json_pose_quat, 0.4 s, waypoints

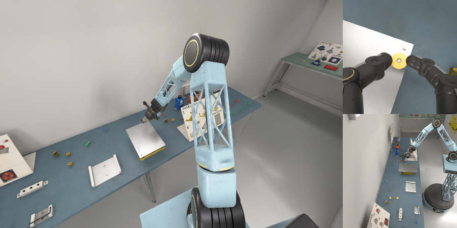R 797 30 170, 49 22 -84, 42 -91 1, 21, tips 0 -25 176, 30 111 168, 0 20 178, -30 114 166. Base. Camera 16 169 928, 68 -30 -68, -40 -92 0
{"arm": {"position": [0.797, 0.030, 0.170], "rotation": [0.058, -0.936, -0.209, -0.276], "gripper": 0.021, "thumb": [0.000, -0.025, 0.176], "index": [0.030, 0.111, 0.168], "middle": [0.000, 0.020, 0.178], "ring": [-0.030, 0.114, 0.166]}, "base": [0.000, 0.000, 0.000]}

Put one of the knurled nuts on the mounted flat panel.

{"arm": {"position": [0.803, 0.023, 0.152], "rotation": [0.059, -0.936, -0.209, -0.276], "gripper": 0.006, "thumb": [0.000, -0.021, 0.175], "index": [0.030, 0.111, 0.167], "middle": [0.000, 0.015, 0.176], "ring": [-0.030, 0.116, 0.164]}}
